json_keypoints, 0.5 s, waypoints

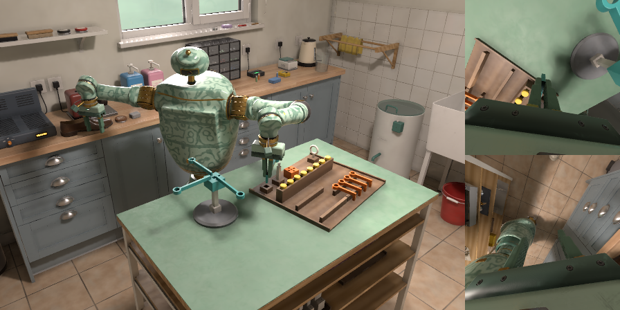R 336 -392 185, -2 0 -100, 1 -100 0, 60. L 498 459 188, 0 1 -100, -1 -100 -1, 7. Base. Camera 1688 721 904, -84 -28 -47, -31 95 -1
{"right": {"points": [338.5, -392.5, 305.5, 335.9, -352.2, 185.6, 337.0, -432.1, 185.4]}, "left": {"points": [498.0, 458.0, 308.1, 497.8, 445.5, 188.1, 498.1, 472.3, 188.2]}, "base": [0.0, 0.0, 0.000]}

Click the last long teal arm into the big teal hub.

{"right": {"points": [338.2, -392.7, 305.4, 335.5, -352.3, 185.6, 336.7, -432.2, 185.3]}, "left": {"points": [529.7, 294.5, 353.7, 524.1, 286.1, 233.8, 535.1, 302.8, 233.7]}, "base": [0.1, 0.0, 0.000]}
